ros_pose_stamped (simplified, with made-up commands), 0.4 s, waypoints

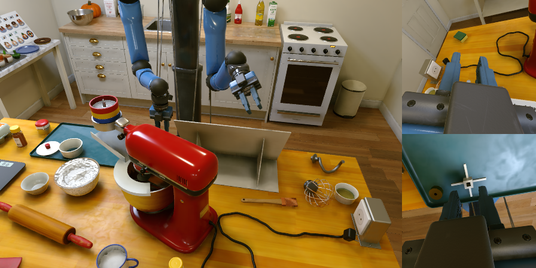R 392 74 68, 1 0 -100, 16 -99 0, 30. L 533 493 361, 80 49 -34, 26 -80 -54, 27. Base. Camera 1335 587 837, -76 -26 -60, -33 94 1
right_pose: {position: {x: 0.3922, y: 0.0740, z: 0.0680}, orientation: {x: 0.997, y: 0.078, z: 0.003, w: 0.002}}
right_gripper: {position: 0.0303}
left_pose: {position: {x: 0.5327, y: 0.4934, z: 0.3606}, orientation: {x: -0.819, y: 0.024, z: -0.480, w: 0.314}}
left_gripper: {position: 0.0273}
base: {forward: 0.0000, left: 0.0000, turn_left: 0.000}

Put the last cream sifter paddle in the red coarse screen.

right_pose: {position: {x: 0.3922, y: 0.0747, z: 0.0225}, orientation: {x: 0.997, y: 0.078, z: 0.001, w: 0.001}}
left_pose: {position: {x: 0.5331, y: 0.4934, z: 0.3604}, orientation: {x: -0.819, y: 0.024, z: -0.480, w: 0.313}}
base: {forward: 0.0000, left: 0.0001, turn_left: 0.000}
